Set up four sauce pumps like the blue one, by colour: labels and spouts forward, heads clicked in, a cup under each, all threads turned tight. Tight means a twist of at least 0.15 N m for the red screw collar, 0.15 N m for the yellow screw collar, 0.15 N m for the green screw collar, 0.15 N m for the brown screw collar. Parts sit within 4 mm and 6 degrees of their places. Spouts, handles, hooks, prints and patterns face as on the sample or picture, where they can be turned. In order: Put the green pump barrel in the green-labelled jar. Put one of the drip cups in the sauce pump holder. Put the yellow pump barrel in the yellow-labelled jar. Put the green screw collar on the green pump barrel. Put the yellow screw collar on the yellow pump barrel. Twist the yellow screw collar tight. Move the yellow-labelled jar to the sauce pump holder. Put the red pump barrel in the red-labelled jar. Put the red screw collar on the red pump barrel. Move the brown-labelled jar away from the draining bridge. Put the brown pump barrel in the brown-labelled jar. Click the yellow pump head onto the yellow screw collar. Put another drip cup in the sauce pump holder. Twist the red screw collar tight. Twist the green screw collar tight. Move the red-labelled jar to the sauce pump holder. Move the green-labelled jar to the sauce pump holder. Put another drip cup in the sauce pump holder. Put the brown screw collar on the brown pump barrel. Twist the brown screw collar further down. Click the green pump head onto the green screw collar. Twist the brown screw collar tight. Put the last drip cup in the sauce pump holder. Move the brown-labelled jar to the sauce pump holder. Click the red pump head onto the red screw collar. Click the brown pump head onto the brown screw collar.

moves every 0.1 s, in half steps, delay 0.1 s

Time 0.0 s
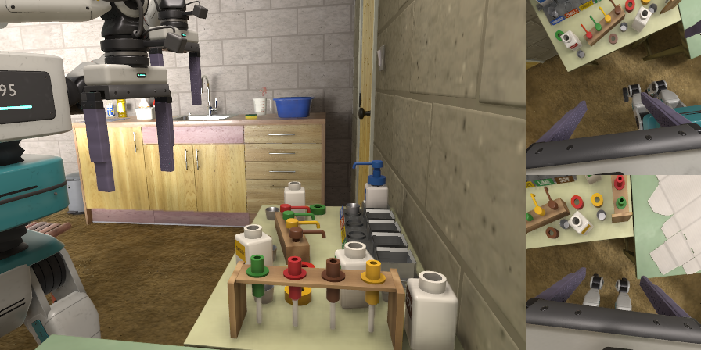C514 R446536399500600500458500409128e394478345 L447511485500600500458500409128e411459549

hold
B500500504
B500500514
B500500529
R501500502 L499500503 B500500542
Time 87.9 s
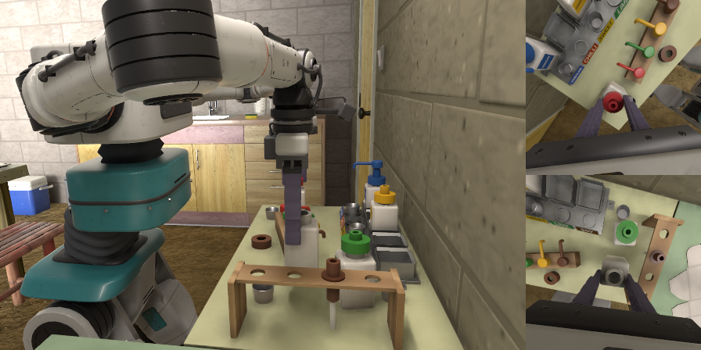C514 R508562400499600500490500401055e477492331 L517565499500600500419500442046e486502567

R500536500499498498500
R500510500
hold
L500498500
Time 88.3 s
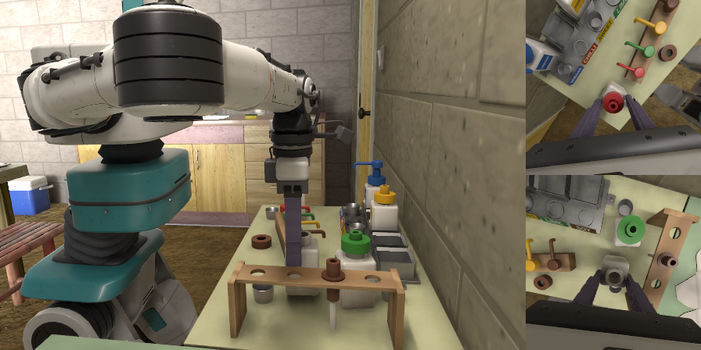C514 R508572400500600500491500400055e477496332 L517566499500600500418500442058e486503567

R500500500
hold
hold
R500508500 L500474500
R500514500 L501448496
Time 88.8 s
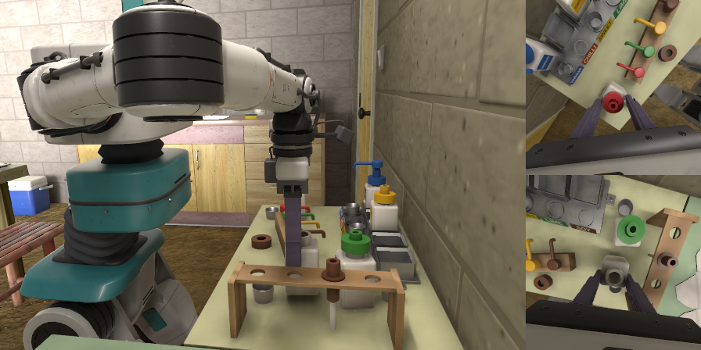C514 R508572400500600500491500400055e477496332 L517565499500600500418500442058e486503567

R498516501 L498440473
R498516501502500499512 L496444453501492502484
R500510500 L494470447501452502500
L493498450501412502500
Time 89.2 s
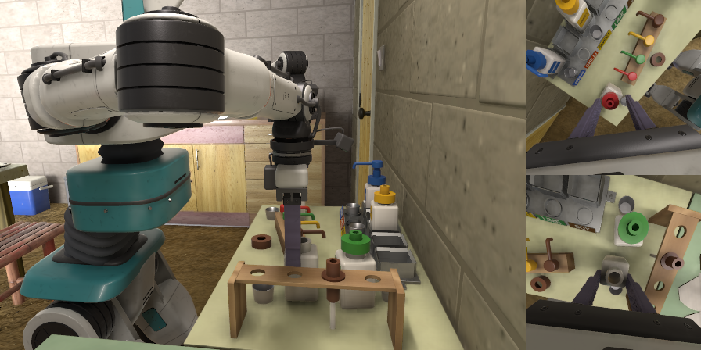C514 R508575400500600500491500400055e478497331 L516553494500600500420500440058e490498563

L495512456501396502500e527490466
L495516456500392500500e524492470
L495518456500390500500e524496468
L493520456501390502500e522498470
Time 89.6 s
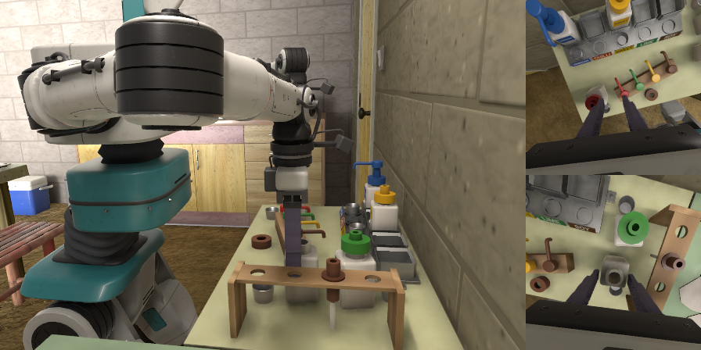C514 R508575400500600500491500400067e477498331 L515554483499600500481500402042e497496555

L495518456500392500500e522498468
R500494500 L497516455500392500500e521498466
R500470500 L495516456501390502500e520498464
R500442500 L495518458501390502500
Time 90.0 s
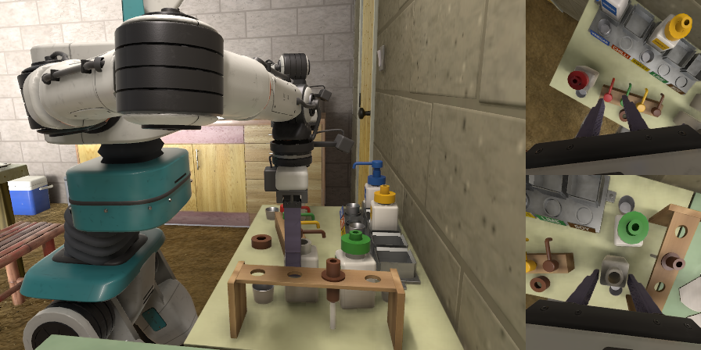C514 R508575400500600500491500400067e477497331 L514558473499600500560501420042e502495547

R503416497 L495518456500392500500
R505408488498500501467 L493518456502392499500
R513432469 L495516456503392501500
R524464449 L497516455503392501500e515496460
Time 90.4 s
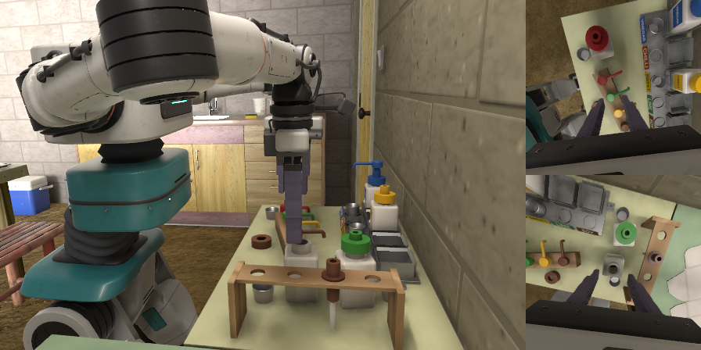C514 R508558399500600500491500400067e476491331 L513562463498600500600502490042e507496538

R531494436 L495518456503390501500e513496460
R533512431 L495518458502390499500e512502463
R531522432500500500500 L496520466502392499500e509504468
R531522436 L497522476503392501500e506502477
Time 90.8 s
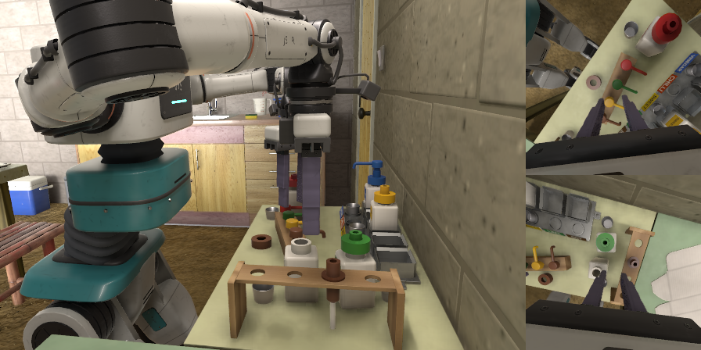C514 R514555385500600500491500400034e469491326 L512566454497600500574502567042e510495529

R524518449 L498522486503390501500
R518512463 L500516494503398501500
R509506482 L500510500503438501500
R503502495
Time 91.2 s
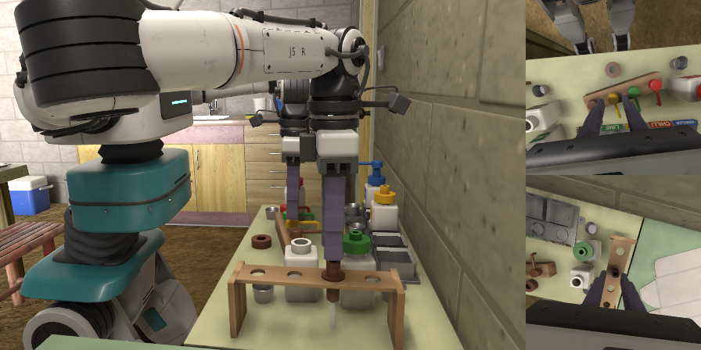C514 R520559374500600501491501400034e465494322 L511571450496600500502500600042e511496525

L500500500500498500500
hold
R498502501 L500500500
R498514501 L499512498
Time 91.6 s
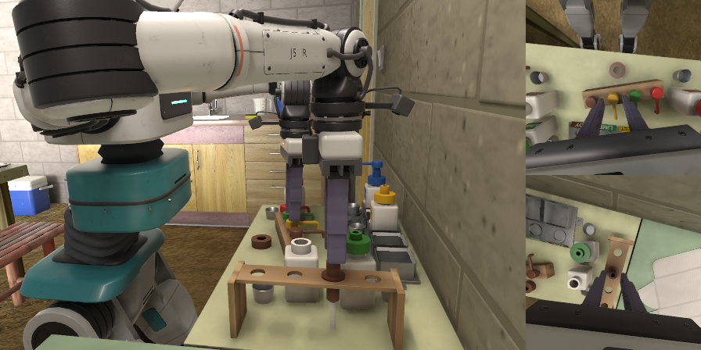C514 R520559373500600500491500400034e465494322 L511571450496600500493500600042e511496525

R498526501 L497524499
R498532501 L499530498500498500500
R498528501500500500478e500500500 L500528500500498500460
R500516500e500498500 L498516501500500500460
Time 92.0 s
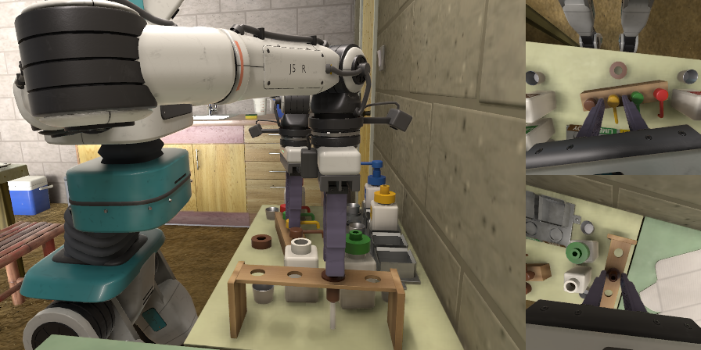C514 R520565373500600500491500400034e465496322 L511576450496600500492500600042e511499524

R501504502 L500504500499500498460
hold
R500500500
L500500500500500500490
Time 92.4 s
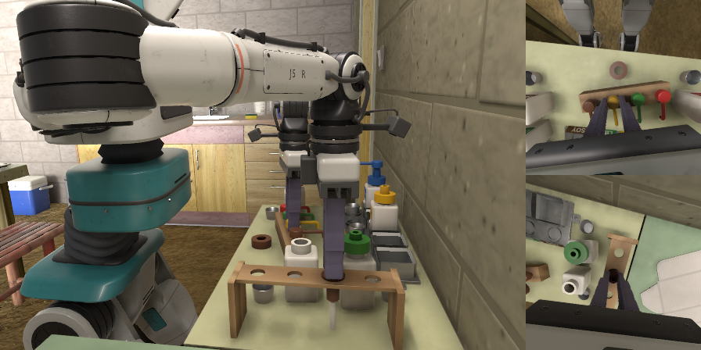C514 R520566374500600500491500400018e465496322 L511578450496600500492500600027e511500524

L500498500500500500490
R500500500500500500493 L500498500500500500490
R500500500500500500504 L500500500
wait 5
R500496500 L500494500
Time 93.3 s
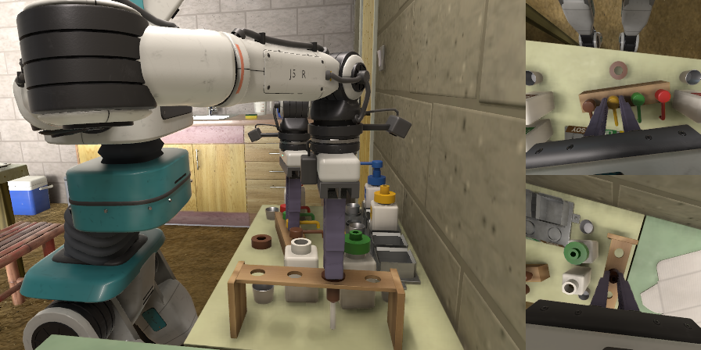C514 R520566374500600500491500400018e465496322 L511578450496600500492500600026e511500524

R500474500 L500470500
R500448500 L504442501
R500424500 L515422502
R500410500 L530414503501508502500
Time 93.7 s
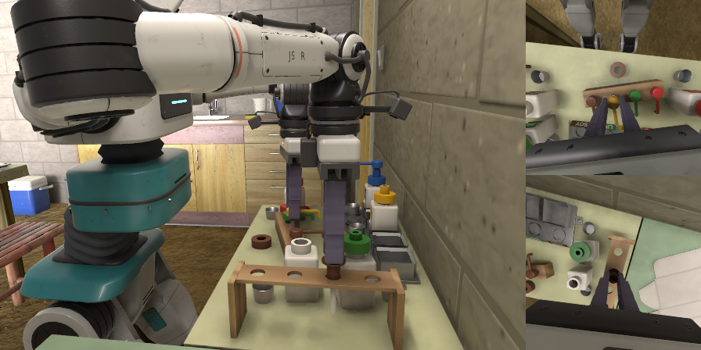C514 R520560374500600500491500400018e465494322 L511571450497600499492500600026e511496525

R498406507 L542428506500548500500
R496412514e509460514 L546448507497590499500
R493436525 L552464507496606499500
R489464533 L557474508495610497500
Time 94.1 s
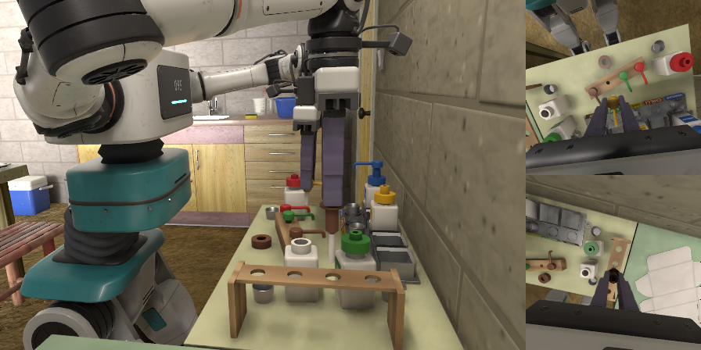C514 R519538376500600500491500400018e466487324 L521554451496600500537502593026e510490525

R487486540 L561482506497612497500
R486498544 L563484508497612497500
R484506545 L563486508497610497500
R484510545 L561488508497610497500
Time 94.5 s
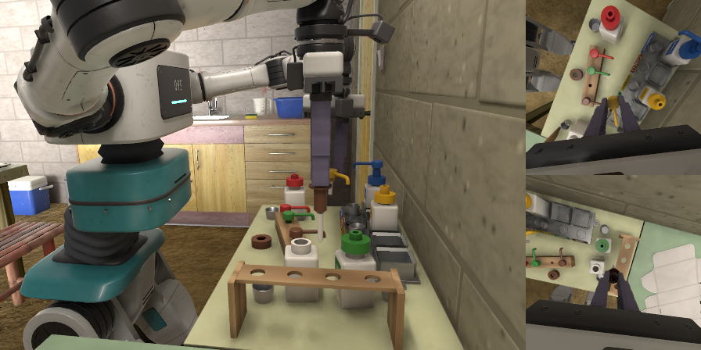C514 R516536385500600500491500400018e469483327 L535550453497600500594503534026e511492523

R486512544 L561488508499610496500
R486512542 L561486508499608496500
R487512538 L561486508499606498500
R489510533 L561486508499606498500
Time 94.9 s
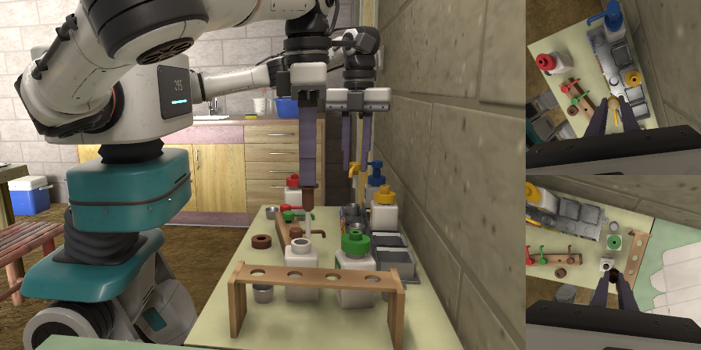C514 R513538394500600500491500400018e473483331 L548547455498600500588501453026e511492519

R493508525 L557488508499606498500
R493504519 L554488506499606496500
R497502509e501492504 L546490507499608496500
L535492504499608498500
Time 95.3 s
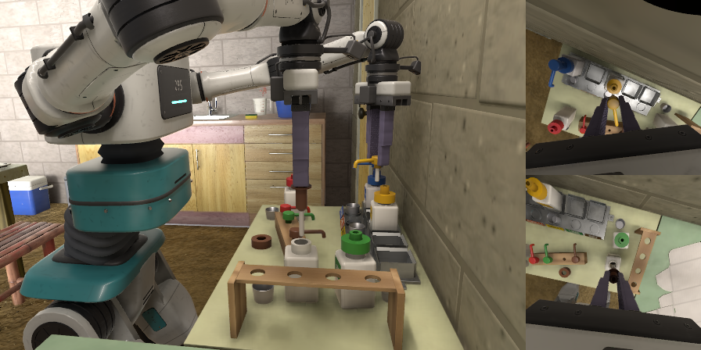C514 R511539399500600500491500400018e476482333 L561544457499600500527500404026e512491512

R500500500 L520494502499578498500
L508498500501532497500
hold
L500500500
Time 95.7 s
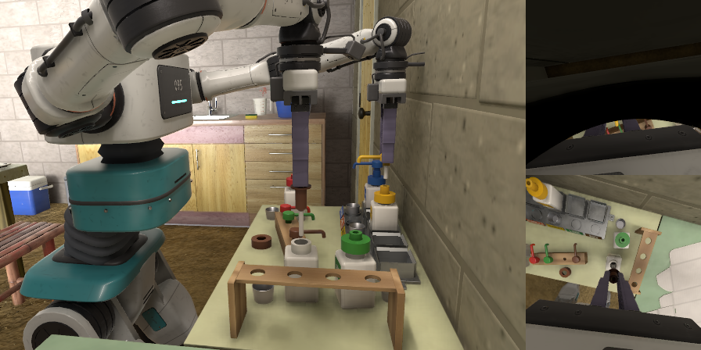C514 R511540399500600500491500400018e476482334 L565543457500600500483500402026e512490509

hold
R500520500 L498508501498500501500
R500548500 L498518501
R500564500 L500524500
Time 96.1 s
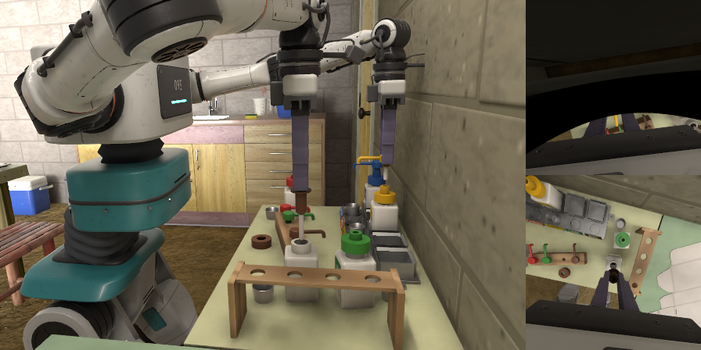C514 R511543399500600500491500400018e476482333 L564545457500600500483500402026e512491509

R500566500 L500524500
R498558501 L500526500
R500550500 L500530500
R500542500 L500532500
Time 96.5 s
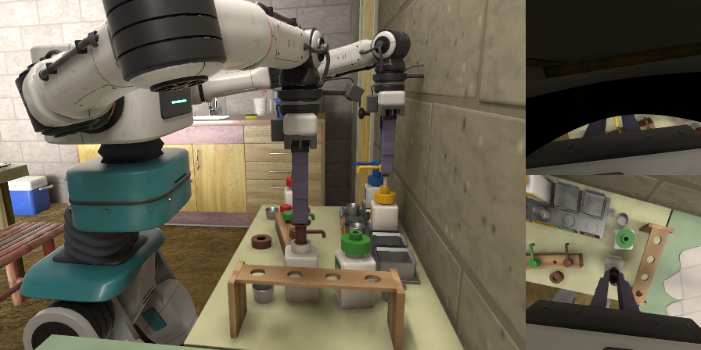C514 R511555399499600500491500400018e477489333 L564549457500600500483500402026e512493510

R499540498500500500516 L500538500
R502528499 L500542500
R502512499 L500550500
L502548499
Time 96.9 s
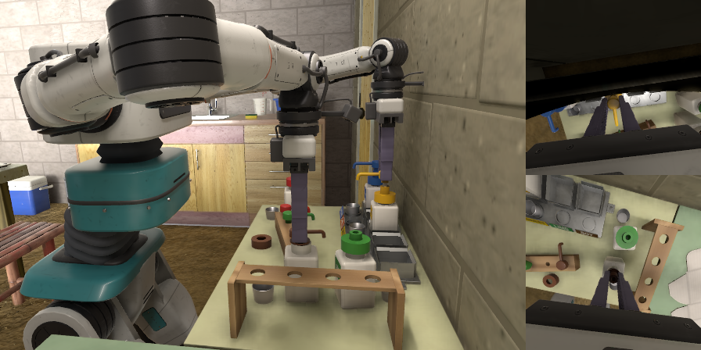C514 R510563399500600500491500400018e478493332 L564554457501600500483500401026e513495511

L500534500
hold
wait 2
R504500501
R504482501e498484501
